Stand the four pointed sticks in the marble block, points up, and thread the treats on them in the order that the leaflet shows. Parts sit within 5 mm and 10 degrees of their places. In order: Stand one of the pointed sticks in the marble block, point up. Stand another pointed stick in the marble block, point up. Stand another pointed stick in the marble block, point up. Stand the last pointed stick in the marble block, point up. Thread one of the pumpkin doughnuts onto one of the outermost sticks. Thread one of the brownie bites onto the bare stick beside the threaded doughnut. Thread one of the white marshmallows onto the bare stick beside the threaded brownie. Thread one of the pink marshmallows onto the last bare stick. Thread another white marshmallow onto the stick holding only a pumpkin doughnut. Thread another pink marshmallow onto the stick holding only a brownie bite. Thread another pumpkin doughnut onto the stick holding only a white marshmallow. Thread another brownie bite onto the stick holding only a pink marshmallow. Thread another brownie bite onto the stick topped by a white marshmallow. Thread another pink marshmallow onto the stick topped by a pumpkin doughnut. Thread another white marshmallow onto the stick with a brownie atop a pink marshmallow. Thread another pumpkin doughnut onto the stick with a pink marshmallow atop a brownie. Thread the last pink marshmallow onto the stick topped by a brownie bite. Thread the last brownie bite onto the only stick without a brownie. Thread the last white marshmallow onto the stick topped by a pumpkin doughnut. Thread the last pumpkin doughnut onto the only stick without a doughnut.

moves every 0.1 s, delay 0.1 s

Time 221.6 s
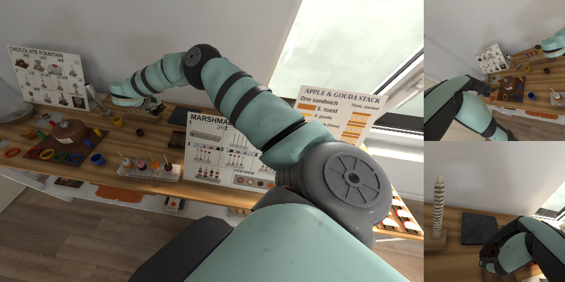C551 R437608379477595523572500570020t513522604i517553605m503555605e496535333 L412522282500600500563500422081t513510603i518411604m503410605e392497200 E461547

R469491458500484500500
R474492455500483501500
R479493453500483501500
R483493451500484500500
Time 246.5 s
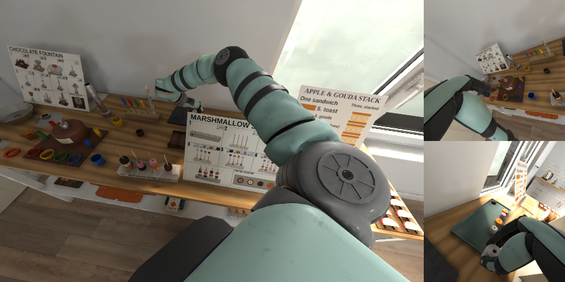C551 R481615391501594533600499500017t513524604i518552605m503556605e512538342 L412522282500600500563500422081t513510603i518411604m503410605e392497200 E461547

R469485461500498500500
R471486460
R472486459499499500500
R476486457499499500500
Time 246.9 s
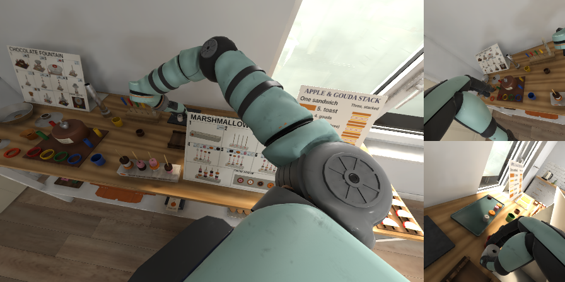C551 R467609374499594533600500503017t513524604i518552605m503556605e503532337 L412522282500600500563500422081t513510603i518411604m503410605e392497200 E461547

R483488453
R494490451500499500500
R504491450
R512493451499499500500
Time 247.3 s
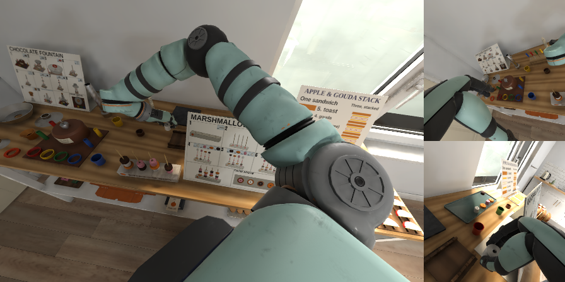C551 R459604354499594533600500504017t513524604i518552605m503556604e498527333 L412522282500600500563500422081t513510603i518411604m503410605e392497200 E461547

R518495452499499500500
R519496458
R516497467
R511498478499500499500e502504503
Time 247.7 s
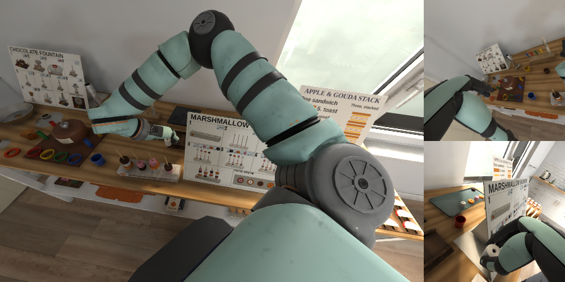C551 R465602334498594534600500506017t513524604i518552605m503556604e500522333 L412522282500600500563500422081t513510603i518411604m503410605e392497200 E461547

Re501504502
R502499498499500500500
hold
hold
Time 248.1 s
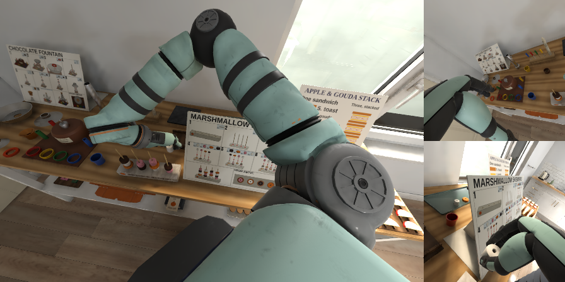C551 R467601328498594533600500507017t513524604i518552605m503556604e501522333 L412522282500600500563500422081t513510603i518411604m503410605e392496200 E461547

hold
R502499500
R502500500
R502500500
hold
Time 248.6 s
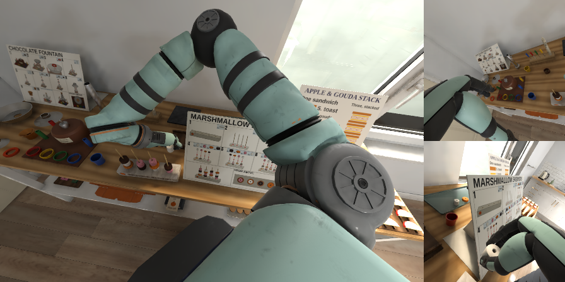C551 R468601328498595533600500507017t513524604i518552605m503556604e501522333 L412522282500600500563500422081t513510603i518411604m503410605e392496200 E461547

hold
hold
R494499496
R486500494
R485502494
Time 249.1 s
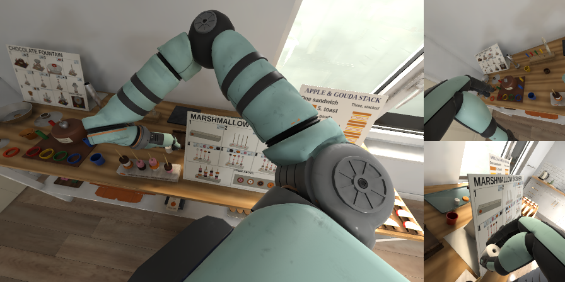C551 R465601327498595533600500507017t513524604i518552605m503556604e500523332 L412521282500600500563500422081t513510603i518411604m503410605e392496200 E461547

R489503495
R495504497
R500505499
R502506500
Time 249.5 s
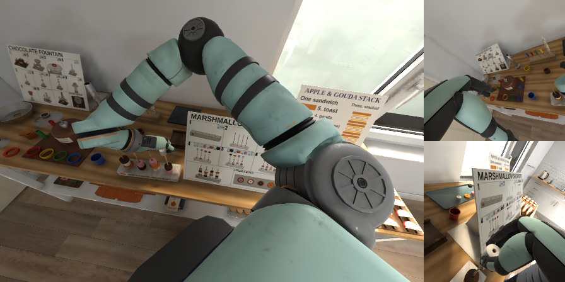C551 R461604325498595533600499507017t513524604i518552605m503556604e495525330 L412522282500600500563500422081t513510603i518411604m503410605e392496200 E461547

R502506500
R501503500
hold
hold
